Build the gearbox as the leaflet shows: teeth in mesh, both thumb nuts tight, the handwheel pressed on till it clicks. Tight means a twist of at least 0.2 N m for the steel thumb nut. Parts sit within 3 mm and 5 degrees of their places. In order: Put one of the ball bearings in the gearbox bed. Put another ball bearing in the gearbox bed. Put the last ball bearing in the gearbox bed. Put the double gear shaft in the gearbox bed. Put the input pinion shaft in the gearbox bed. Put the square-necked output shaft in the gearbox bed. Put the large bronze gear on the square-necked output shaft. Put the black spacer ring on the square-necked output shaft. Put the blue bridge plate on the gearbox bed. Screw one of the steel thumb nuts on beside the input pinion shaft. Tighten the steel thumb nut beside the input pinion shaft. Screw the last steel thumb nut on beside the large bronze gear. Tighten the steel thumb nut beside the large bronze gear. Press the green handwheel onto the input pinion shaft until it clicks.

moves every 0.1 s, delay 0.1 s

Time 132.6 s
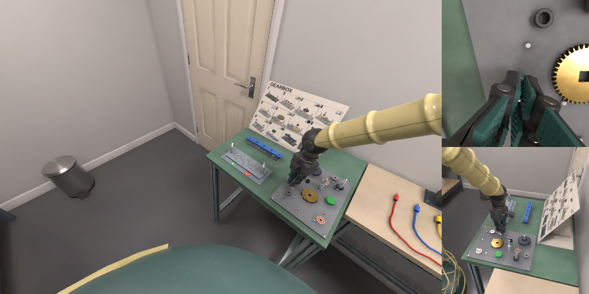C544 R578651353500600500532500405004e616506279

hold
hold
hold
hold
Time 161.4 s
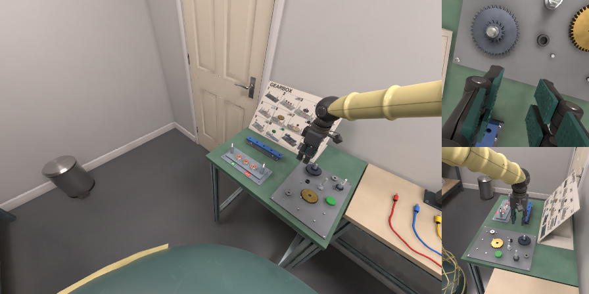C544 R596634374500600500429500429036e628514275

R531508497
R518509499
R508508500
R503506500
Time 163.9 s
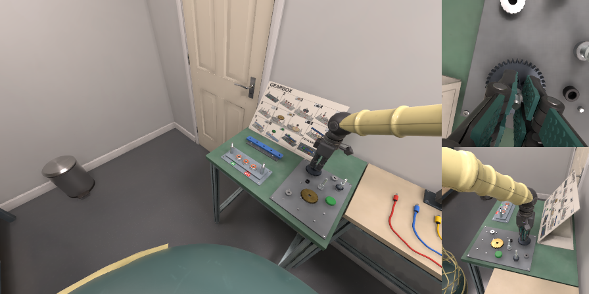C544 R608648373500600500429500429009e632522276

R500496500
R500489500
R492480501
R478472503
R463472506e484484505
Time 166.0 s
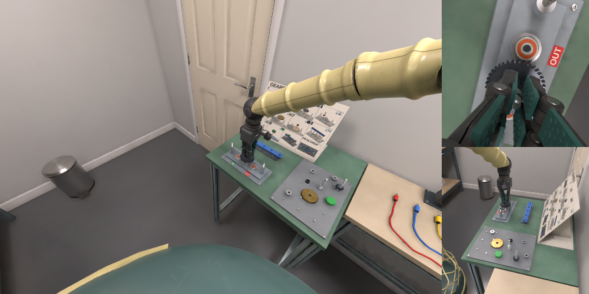C544 R530640387500600500429500429009e587516304

hold
hold
R501500500
R501502499
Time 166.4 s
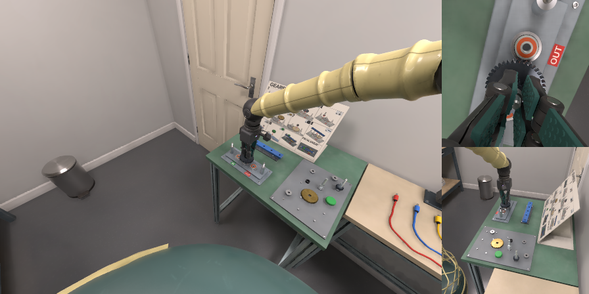C544 R530641387500600500429500429009e587516304

R500504499500499500500
R500505500
R500504500
R501504499
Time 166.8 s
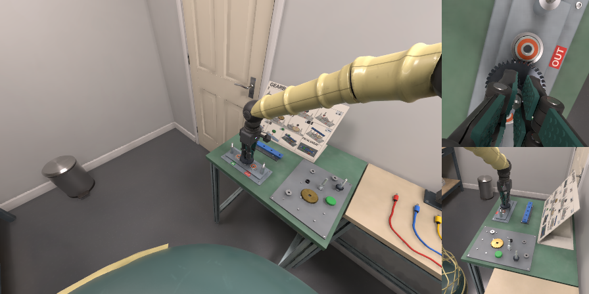C544 R530643387500600500430500429009e587517305

R501505499
hold
hold
hold
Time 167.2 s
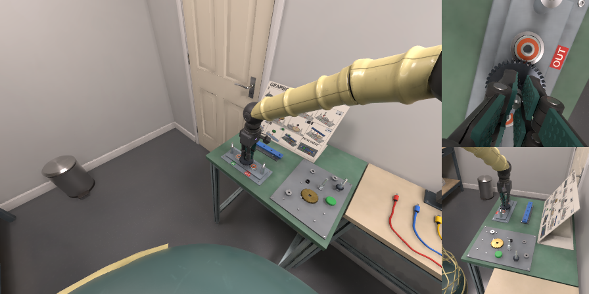C544 R530645386500600500430500429009e587518305

R500498499500500500500
hold
hold
hold
R500499500500500500500
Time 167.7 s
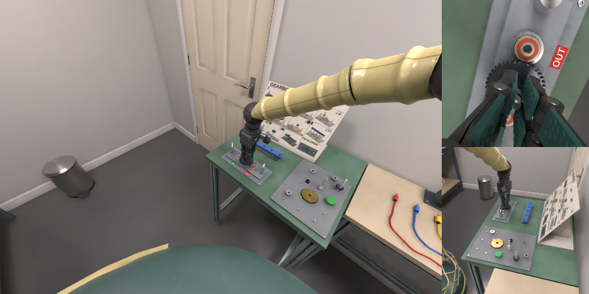C544 R530645386499600500430500429009e587518305

hold
hold
hold
R500499499500500500523
hold
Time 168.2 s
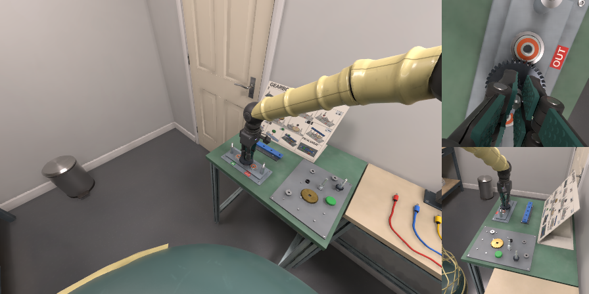C544 R530645386499600500430500429009e588518305

hold
hold
hold
R500494500500500499500
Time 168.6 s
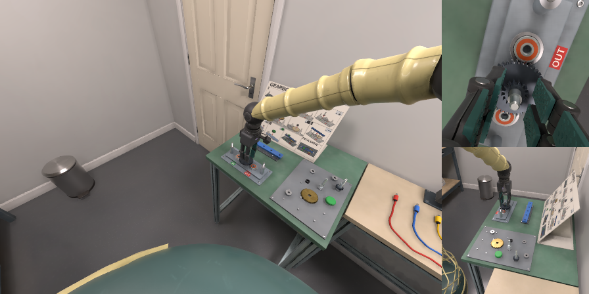C544 R530645386499600500430500429032e588518305

R500486500
R502473499
R506464498
R519463493e517480480
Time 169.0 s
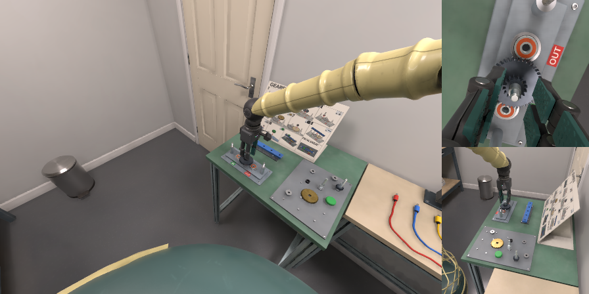C544 R531636386500600501430500429032e588511301

R533469487e528483475
R546478483e534485472
R551486480e535489472
R551491480e535492472
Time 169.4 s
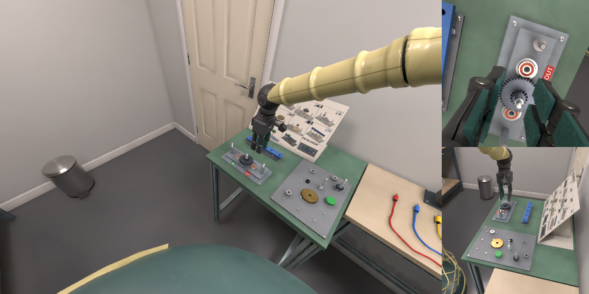C544 R546625380500600501430500429032e602505289

R551494480e534495472
R552497480e533497472
R552498480e532498471
R552499481e530499471
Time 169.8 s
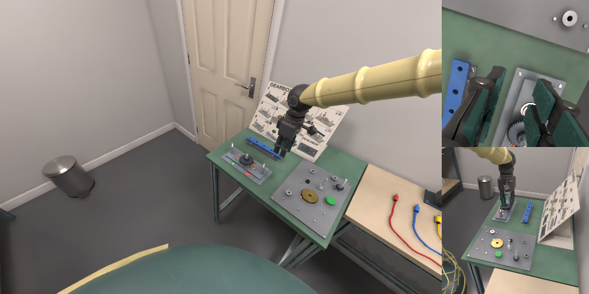C544 R568622371500600501430500429032e616503276

R551499480e529501471
R551499480e529502470
R552500480e528503470
R552501480e526504471
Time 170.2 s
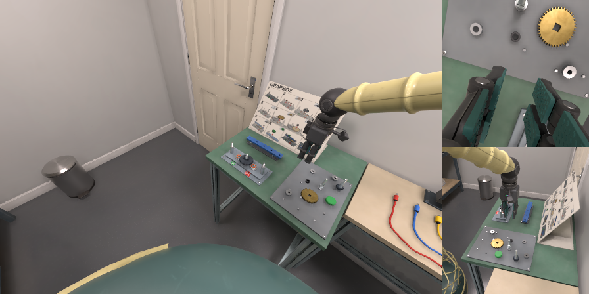C544 R591622363499600501430500429032e629504263

R552503480e525505471
R551506481500500499500e523508473
R550510481e522510475
R544516483e519512481
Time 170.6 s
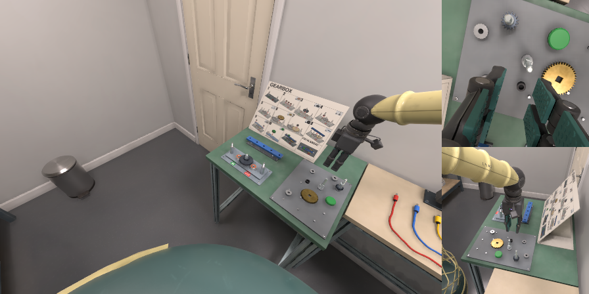C544 R613624354500600501430500429032e640507251

R536522486e516513487
R522522492e510512496
R510517497e505509502
R502510499e502505503
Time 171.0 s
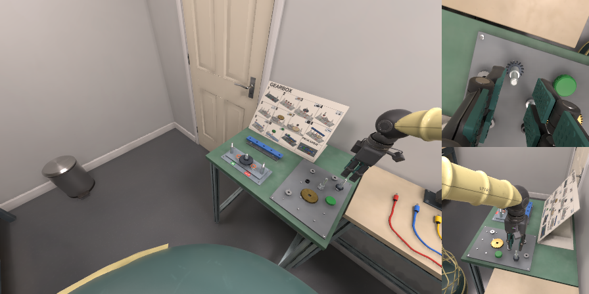C544 R626633349499600500430500429032e645512247

R500506500e500502503
Re499501502
hold
hold
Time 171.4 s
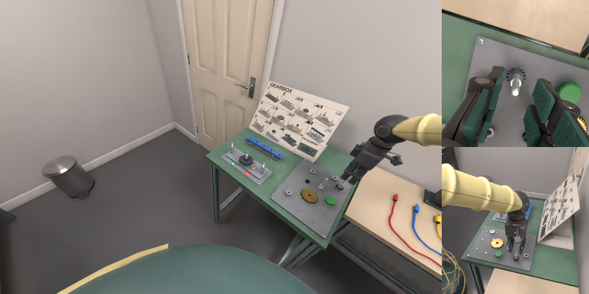C544 R627635349500600500430500429032e645513248

hold
hold
R498508500
R498517500
R498527500e502512511
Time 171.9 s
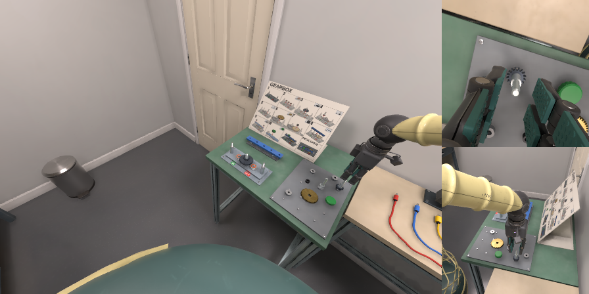C544 R627637349500600500430500429032e645514250

R499531501e503515513
R500526500e502513510
R500516500e501508506
R499506500e500504503
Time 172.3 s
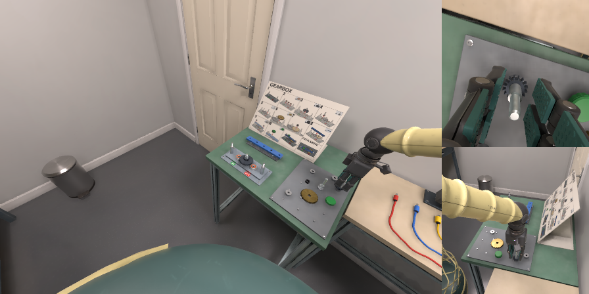C544 R626649349500600500430500429032e646519254

R499501500e500501501
hold
hold
R500500500500500500468
hold
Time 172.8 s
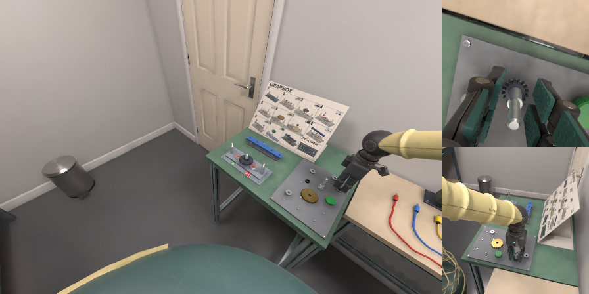C544 R626650349500600500430500429032e646520254

hold
hold
hold
hold
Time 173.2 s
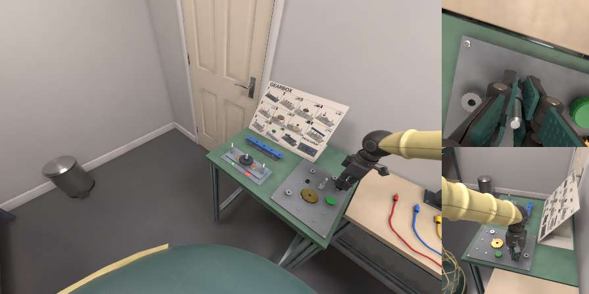C544 R626650349500600500430500429008e646520254

R499496500
R499489500
R496478501
R490467504e494484494
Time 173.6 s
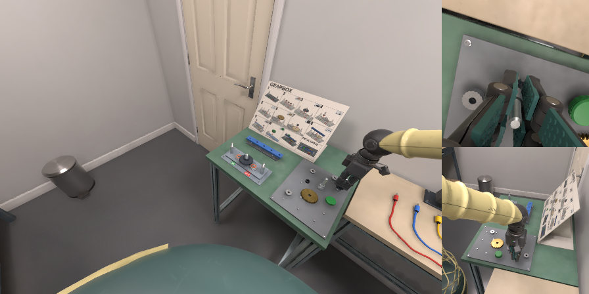C544 R626647349500600500430500429008e645517252

R478465509e489483501
R464471516e483484513
R454479520e478486522
R450485522e475489527
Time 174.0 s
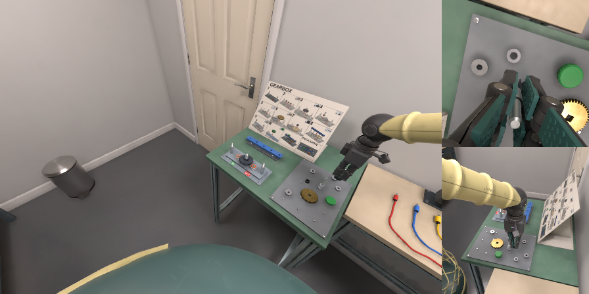C544 R615634354500600500430500429008e638510257

R450489522e475493528
R449492522500501500500e474495529
R449495522e473496529
R449496522e472497529
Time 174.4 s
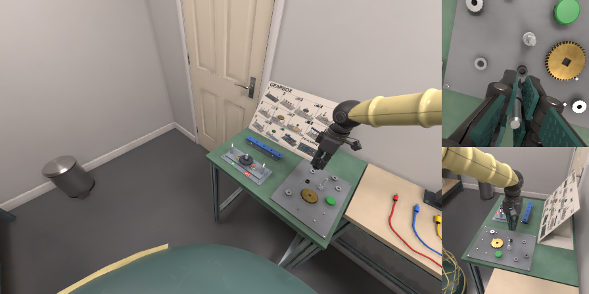C544 R593629364501600500429501429008e627507270

R448496522e472498528
R449496521e471500528
R449496521
R449497522
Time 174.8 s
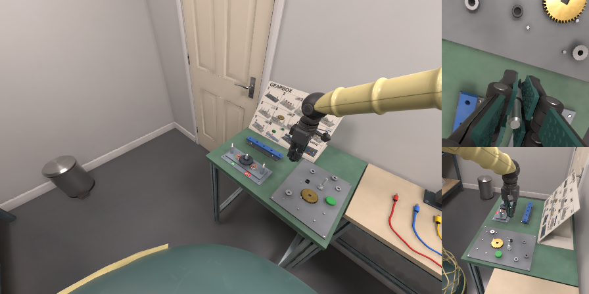C544 R571628373501600500429501429008e613507282

R449497522
R449498522e469506526
R449499522
R450502521
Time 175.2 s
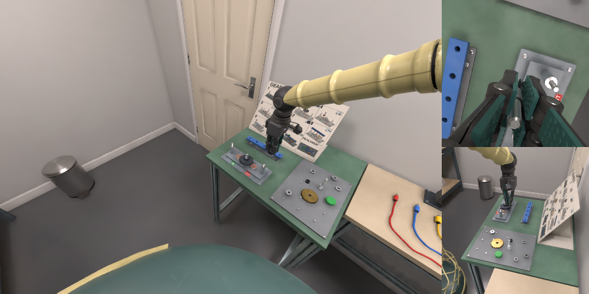C544 R549627383501600500429501429008e599509294

R450506521
R450511521e466517525
R459519518
R472528513
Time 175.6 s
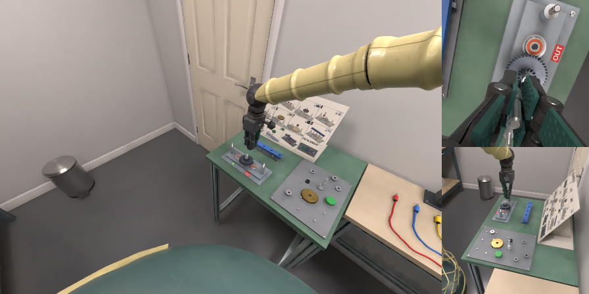C544 R528630392501600500429501429008e584515305

R485528507
R494522502501500501500
R501514500
R502508500
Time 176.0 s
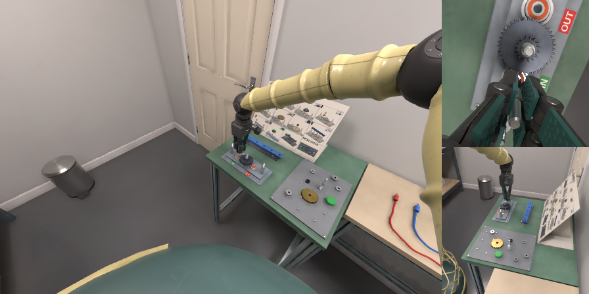C544 R522641395500600500429500429008e580521310

R500504499
hold
hold
R501499500
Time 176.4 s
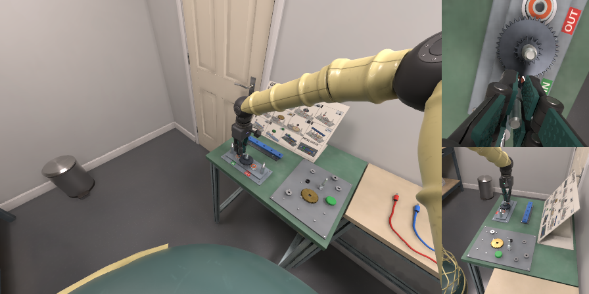C544 R522643395500600500429501429008e580521310

hold
hold
hold
R499501500
R499503500
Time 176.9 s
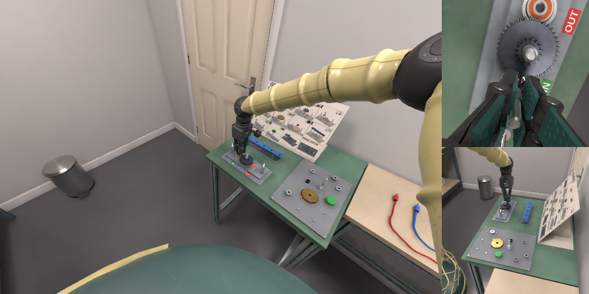C544 R522643395500600500429500429008e579521310

R500504500
R500504500500499500500
R500504500
R500505500
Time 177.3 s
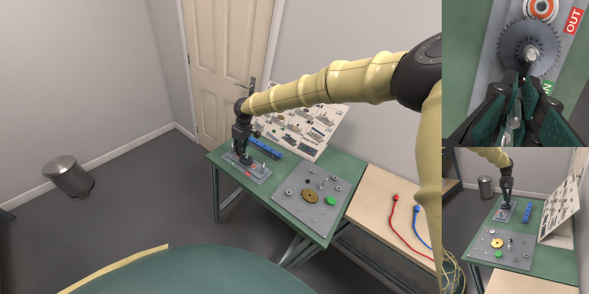C544 R522645395500600500430500429008e579522311

R500505500
R500504500
hold
R500500500
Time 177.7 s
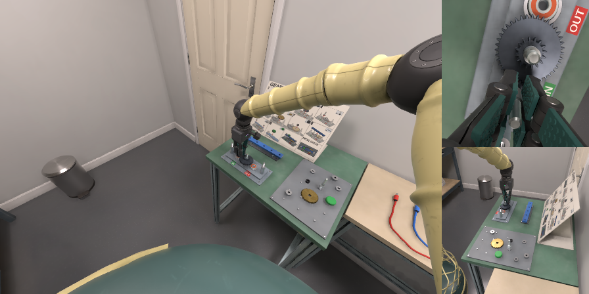C544 R522647395500600500430500429008e579523311

hold
hold
R500500500500500500524
Re502502501
hold
